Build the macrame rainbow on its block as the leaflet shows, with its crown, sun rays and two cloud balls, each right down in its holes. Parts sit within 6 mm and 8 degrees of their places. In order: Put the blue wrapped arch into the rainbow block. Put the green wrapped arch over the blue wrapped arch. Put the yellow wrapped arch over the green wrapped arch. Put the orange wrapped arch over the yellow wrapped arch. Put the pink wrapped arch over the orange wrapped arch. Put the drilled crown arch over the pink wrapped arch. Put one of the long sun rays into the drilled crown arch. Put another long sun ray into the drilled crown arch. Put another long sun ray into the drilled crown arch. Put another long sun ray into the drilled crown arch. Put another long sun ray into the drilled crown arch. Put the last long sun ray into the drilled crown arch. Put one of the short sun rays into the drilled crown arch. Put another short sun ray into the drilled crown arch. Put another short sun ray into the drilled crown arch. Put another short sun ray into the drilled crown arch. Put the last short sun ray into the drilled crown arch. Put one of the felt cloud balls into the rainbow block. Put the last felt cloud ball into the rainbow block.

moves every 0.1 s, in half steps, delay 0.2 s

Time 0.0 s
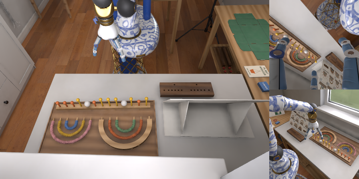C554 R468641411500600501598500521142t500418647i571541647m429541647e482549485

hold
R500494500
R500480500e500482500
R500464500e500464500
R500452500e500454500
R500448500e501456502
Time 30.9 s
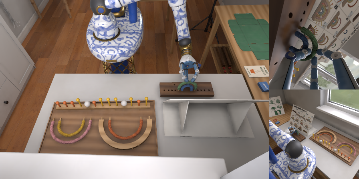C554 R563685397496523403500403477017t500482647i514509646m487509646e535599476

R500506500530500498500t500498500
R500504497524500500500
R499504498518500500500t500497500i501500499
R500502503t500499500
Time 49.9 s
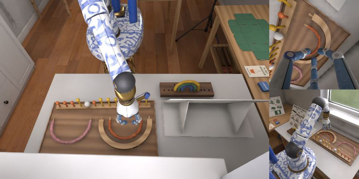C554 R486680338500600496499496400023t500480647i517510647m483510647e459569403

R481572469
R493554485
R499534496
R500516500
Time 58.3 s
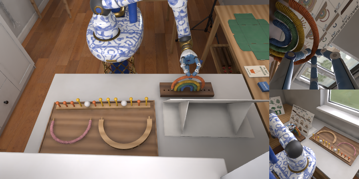C554 R563672396496508400500400492014t500482647i512506645m489506646e532592461

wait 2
R500500500501502502500
R500502500
R500504500
R500504500
R500506500
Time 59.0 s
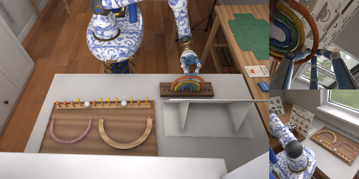C554 R563673396495509401501400491014t500482647i512506645m489506646e533593461

R500508500
R500510500
R500508500
hold
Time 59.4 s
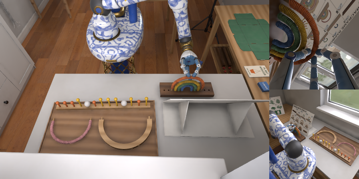C554 R563674396495509401501400491014t500482647i512506645m489506646e533594461

R498502501
hold
hold
R499500498503500500500t500510495i497495498m503494497
R500498500508500501500t500504498i499498499m501498499
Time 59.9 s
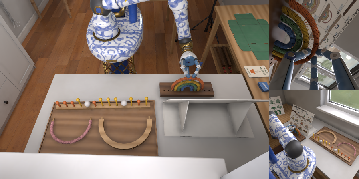C554 R563675396495509400501400491014t500482647i512506645m489506646e533595461

R500498500517500498500t500499500i501500500m499500500
R500500500526500499500t500499500m499500500
R500502500531500499500t500498500i502500500m498500500
R500504500533500501500
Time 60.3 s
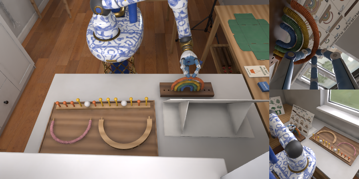C554 R563675397495515401500401485015t500481647i512507645m488507646e532592460

R500508500531500499500
R500508500528500499500t500496501
R500504500523500499500
R500502500518500500500t500501500i501500500m499500500
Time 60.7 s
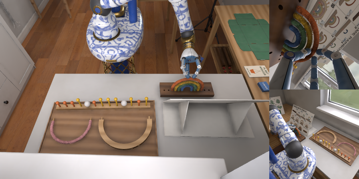C554 R563677397495536407500407464017t500481646i514508645m487508646e527582455

R500502503i501499500
R500500506i501497500
R500494516503500500500m499497500
R500486524503502500500
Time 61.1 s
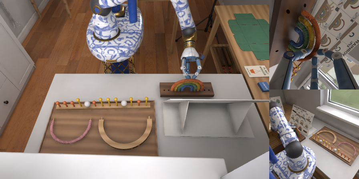C554 R563678397496548412500412452020t500480647i514510646m486510646e524578451

R496476541504506499500i501498500
R488466550507512499500i501501500m499501500
R461464547516520500500
R433466532520526499500i501502501
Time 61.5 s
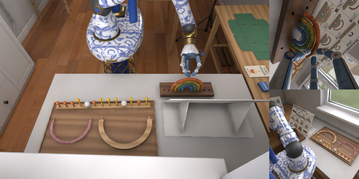C554 R563675403494550413499413450019t500481647i515507646m485507646e523575453

R409470511523526496500m499501501
R396478493526526496500
R390484477527524495500
R389488467526522493500
